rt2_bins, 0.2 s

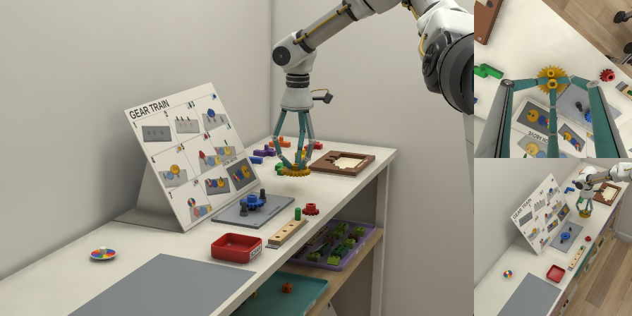R 231 -809 77, 0 0 -100, 41 91 0, 19, tips 0 -17 198, 13 7 199, -13 7 199. Base. Camera 521 1067 611, -7 -96 -26, -100 7 0

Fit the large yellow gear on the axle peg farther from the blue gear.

0 139 140 133 128 128 157 248 128 128 128 128 128 128 128 128 128 128 128 128
